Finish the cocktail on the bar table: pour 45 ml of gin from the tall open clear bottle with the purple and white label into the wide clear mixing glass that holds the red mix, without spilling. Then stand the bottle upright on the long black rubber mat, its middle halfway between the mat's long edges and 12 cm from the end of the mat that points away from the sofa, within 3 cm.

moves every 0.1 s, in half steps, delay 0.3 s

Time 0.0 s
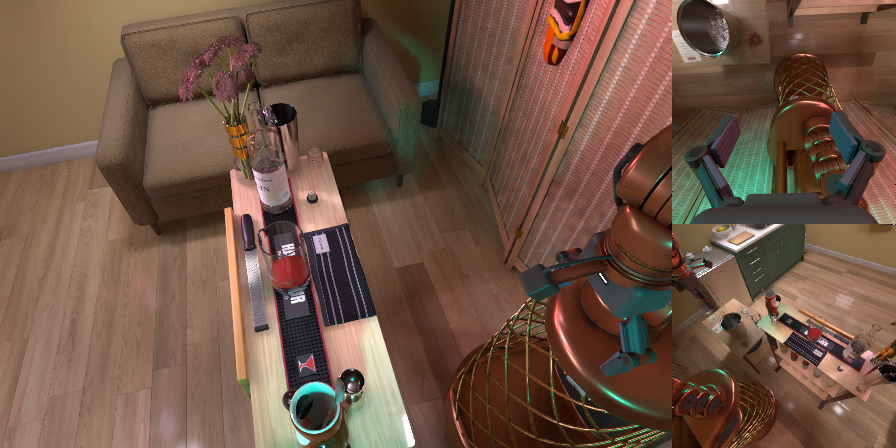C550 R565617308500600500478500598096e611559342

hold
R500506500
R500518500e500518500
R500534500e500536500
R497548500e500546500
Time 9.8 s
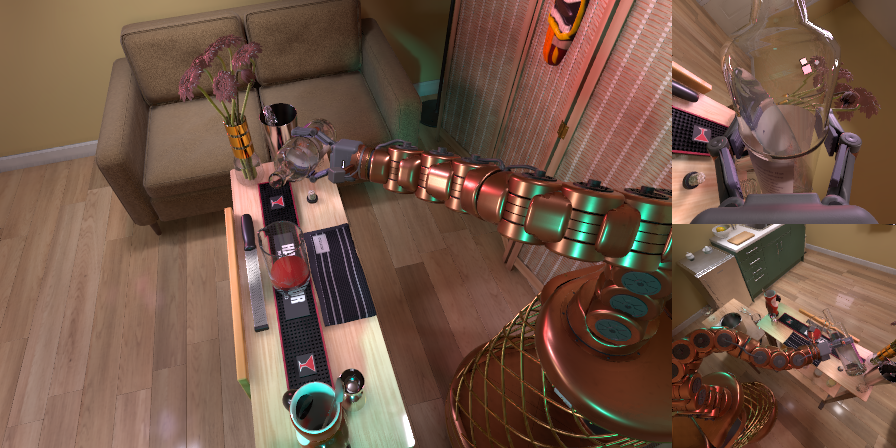C550 R472651423406504533508407535074e566626359

R501496499520500496500
R500496497515500495500e500498500
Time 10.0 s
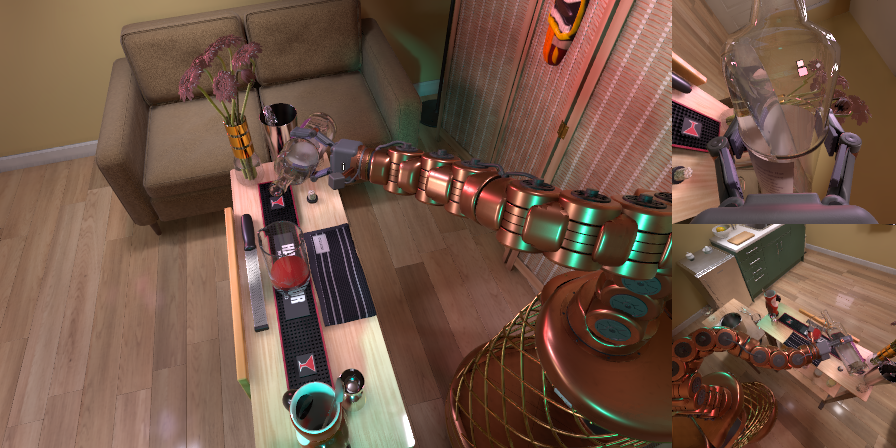C550 R472651423406503533506403525074e565628357

R499496499511500497500e502490504
R500496500507500498500
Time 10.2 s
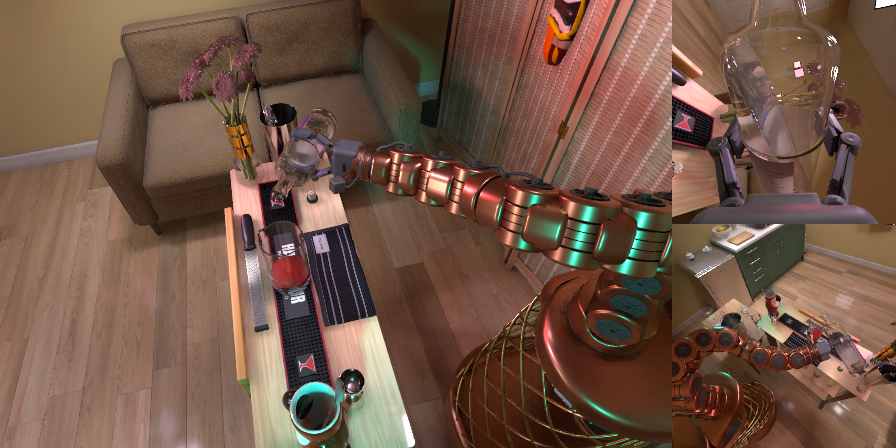C550 R472651423406502533505402518073e565628357

hold
hold
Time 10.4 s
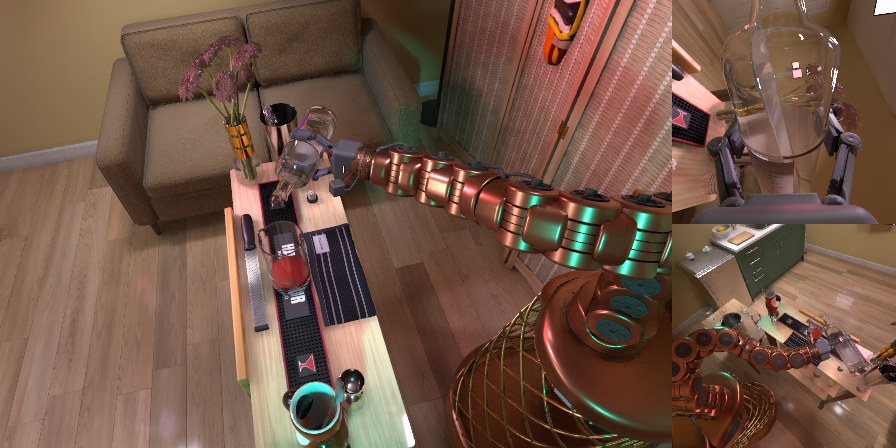C550 R472651423406501533503401513074e565628357

hold
hold
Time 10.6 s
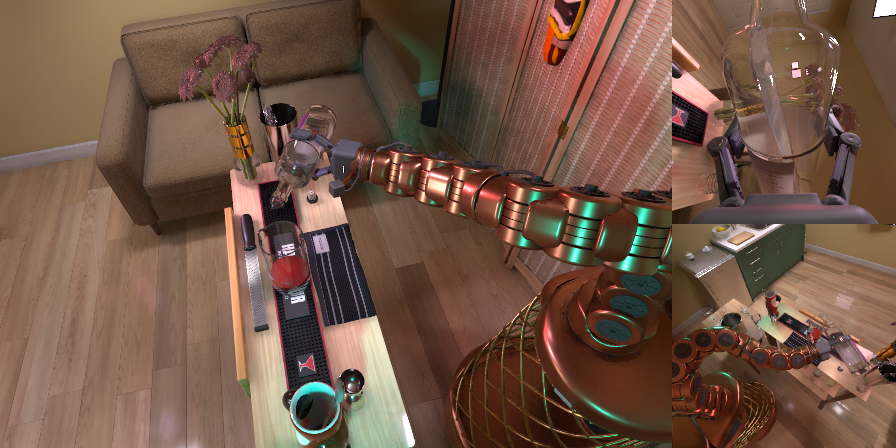C550 R472651423406501533503401512073e565627358

R501496499504500498500
hold
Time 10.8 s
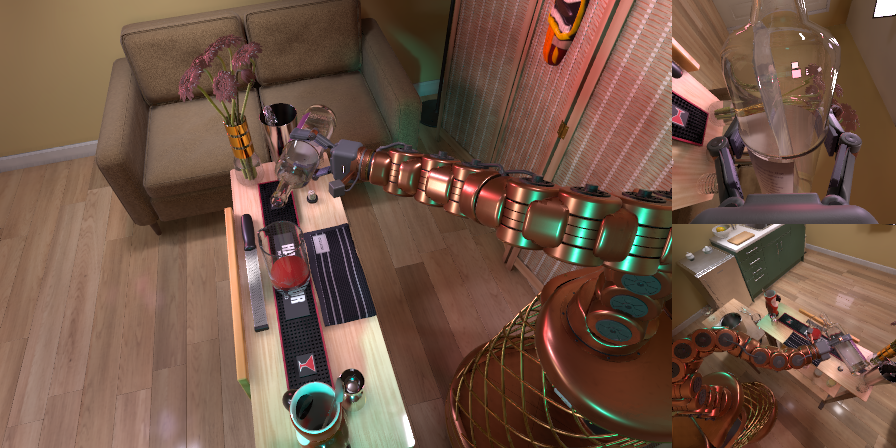C550 R472651423406501533503401512073e565627358

R500498500506500500500
R500500500506500500500
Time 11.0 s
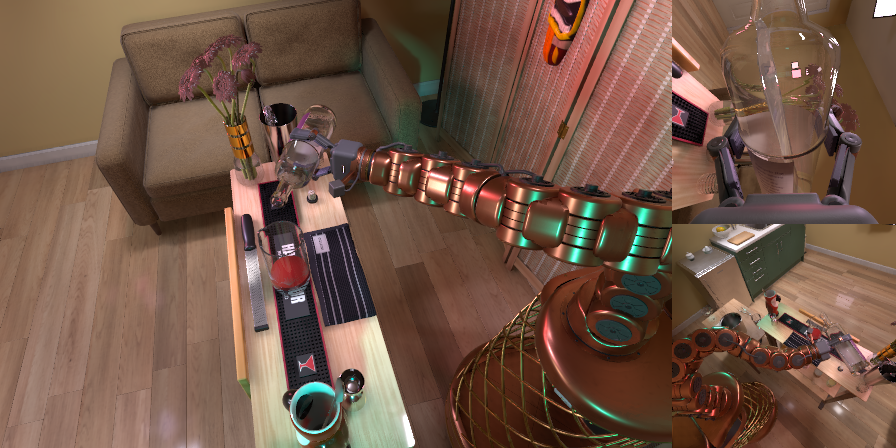C550 R472651423406501533503401512073e565627358

R501500499507500498500e499500501
R501500499510500498500e500496503
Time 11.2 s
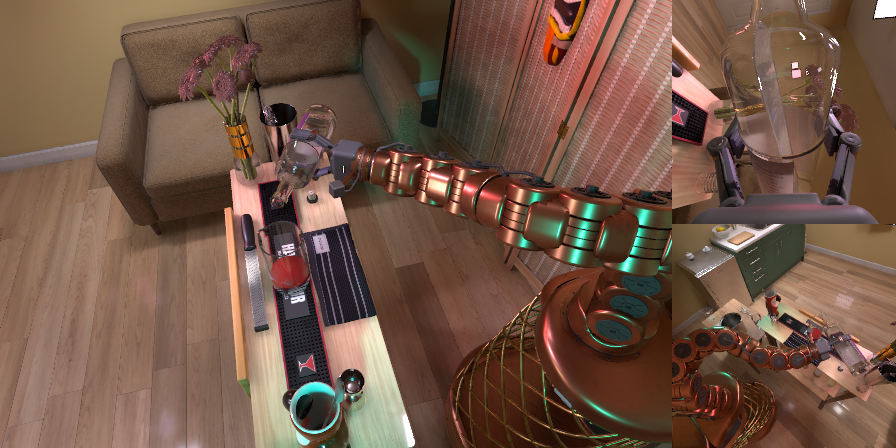C550 R472651423406501533502401511073e565628357

R500502500511500497500
R500502500511500497500e499500501
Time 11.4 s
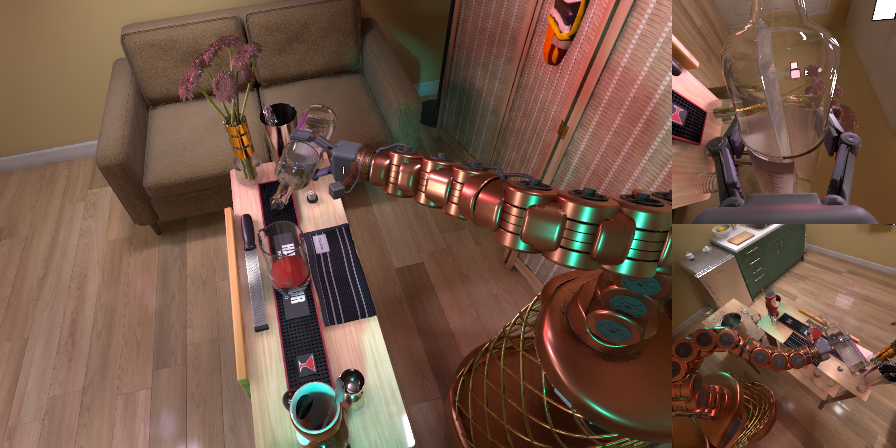C550 R472651423406501533502400509074e565629357

R501500499508500497500
R501500499507500498500
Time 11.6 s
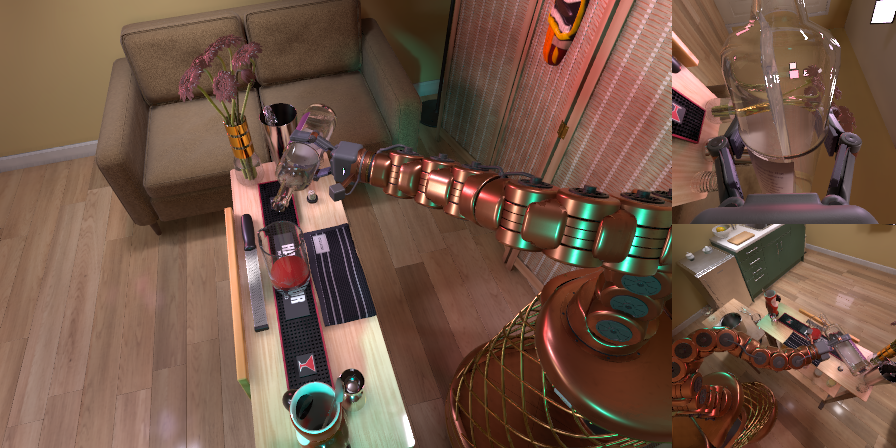C550 R472652423406500533502400505073e565628357

hold
R500500500
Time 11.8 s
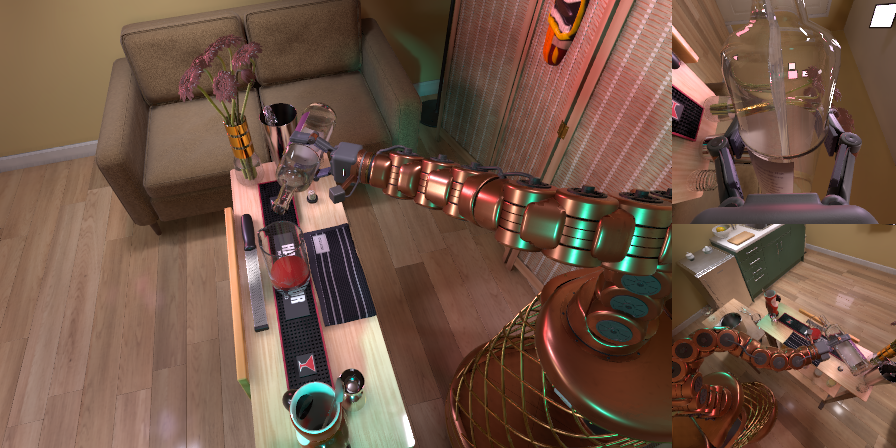C550 R472652423406500533501400502073e565628358

hold
hold
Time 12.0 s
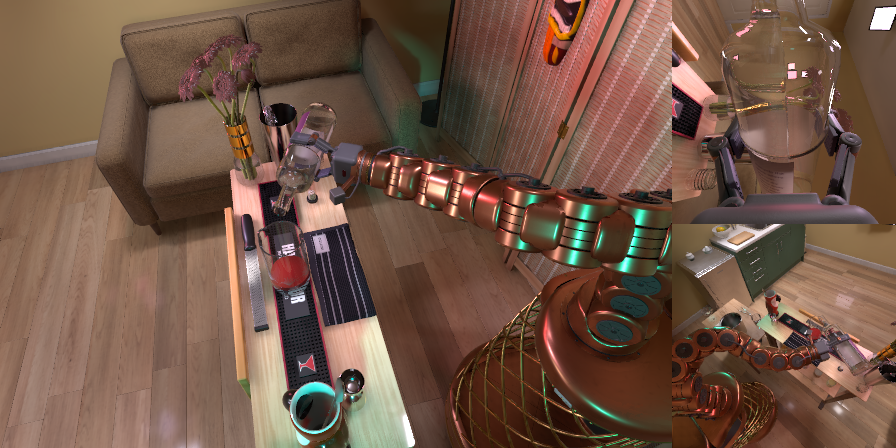C550 R472652423406500533500400501073e565629357

hold
hold
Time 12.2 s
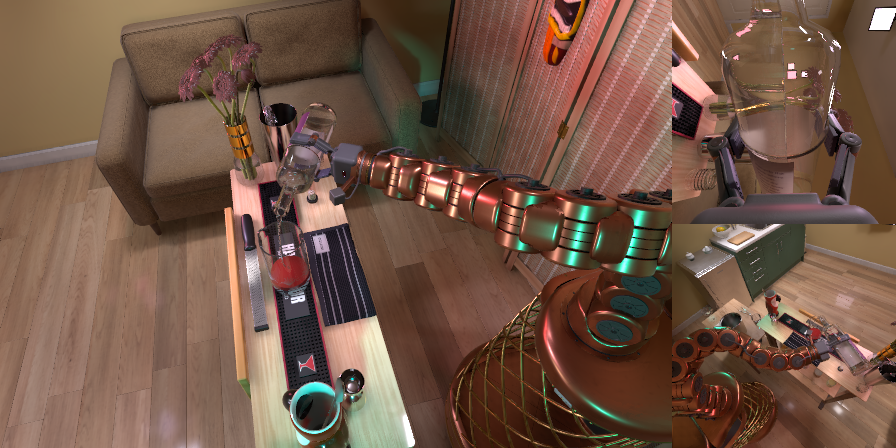C550 R472653423406500533500400501073e564629357

hold
hold
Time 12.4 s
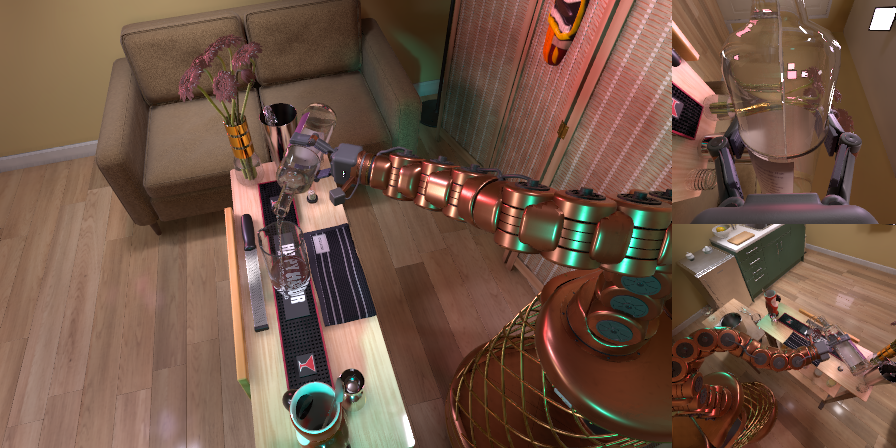C550 R472653423406500533500400501073e564629357

hold
hold
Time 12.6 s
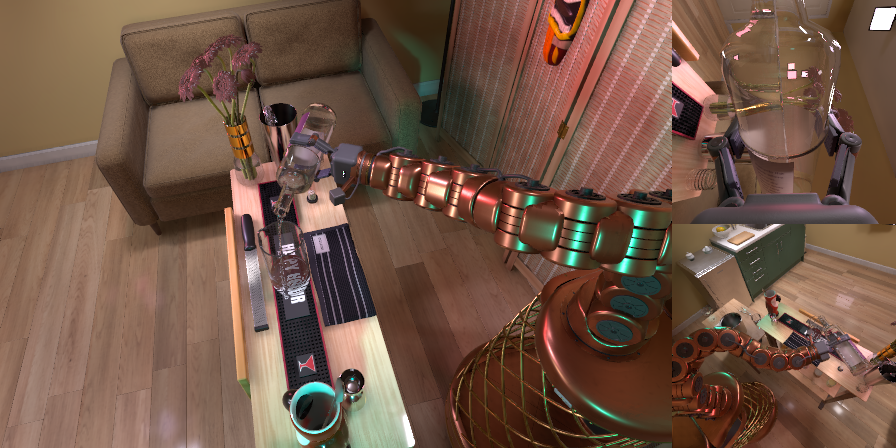C550 R472653423406500533500400501073e564629357

hold
hold
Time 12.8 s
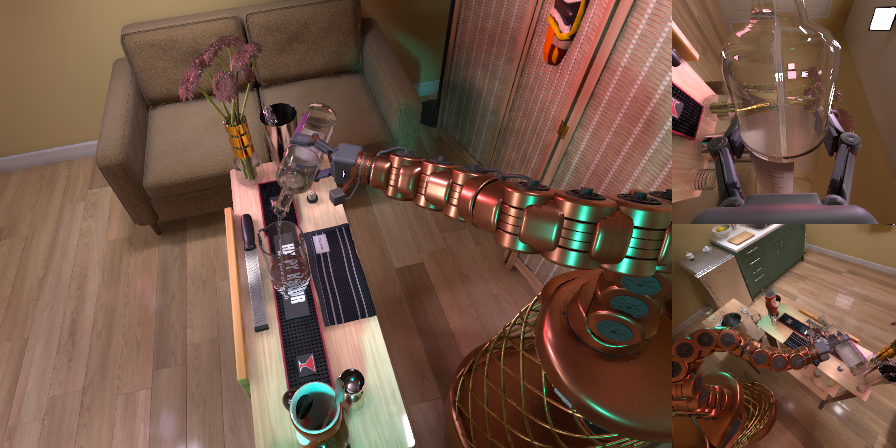C550 R472653423406500533500400501073e564629357

hold
hold
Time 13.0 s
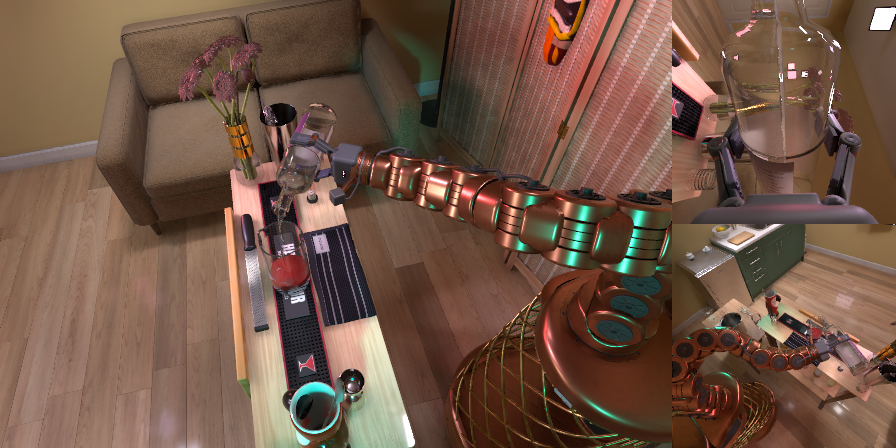C550 R472653423406500533500400501073e564629357

hold
hold
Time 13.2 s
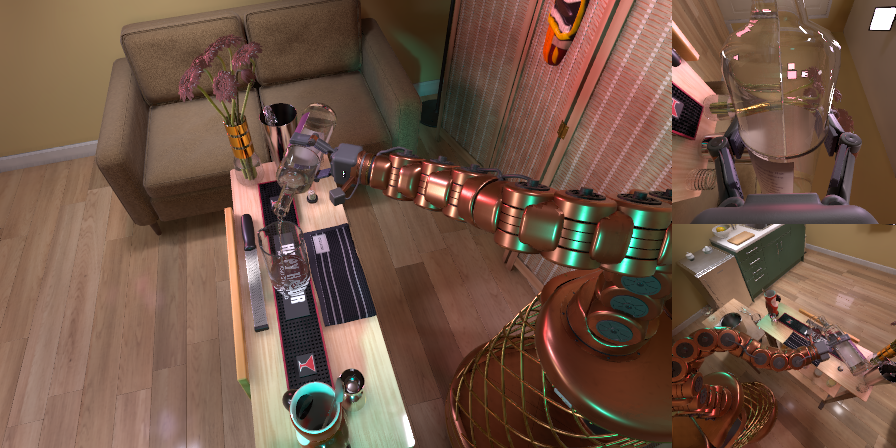C550 R472653423406500533500400501073e564629357

hold
hold
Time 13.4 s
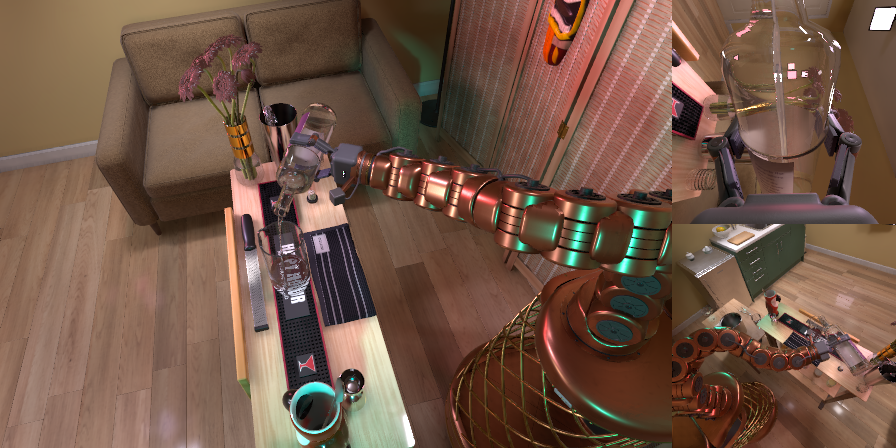C550 R472653423406500533500400501073e564629357

hold
hold
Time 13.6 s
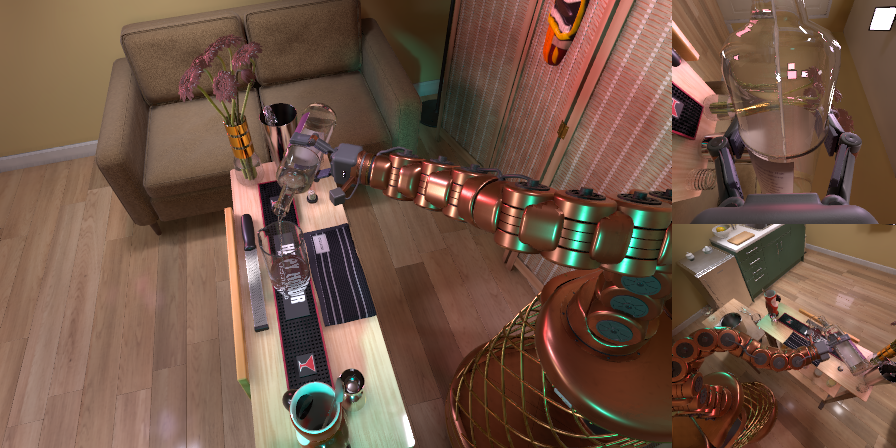C550 R472653423406500533500400501073e564629357

hold
hold
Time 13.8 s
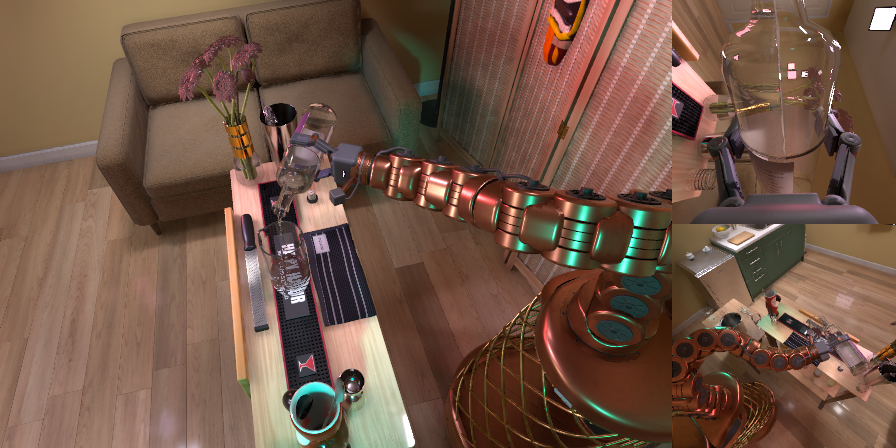C550 R472653423406500533500400501073e564629357

hold
hold
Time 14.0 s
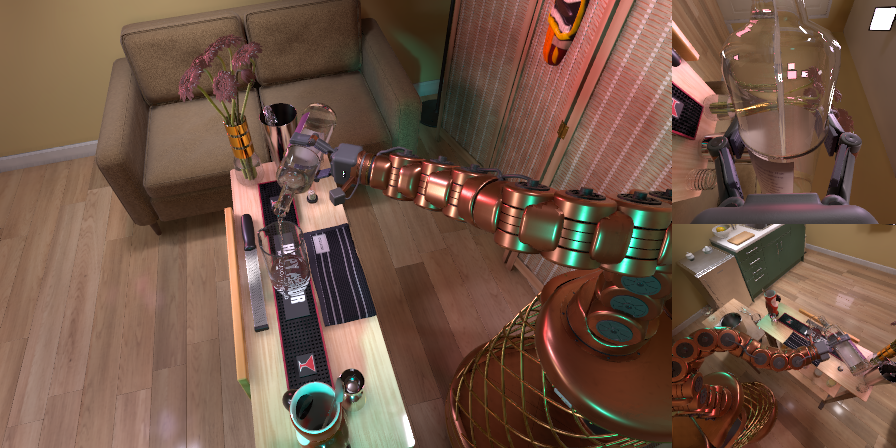C550 R472653423406500533500400501073e564629357

hold
hold
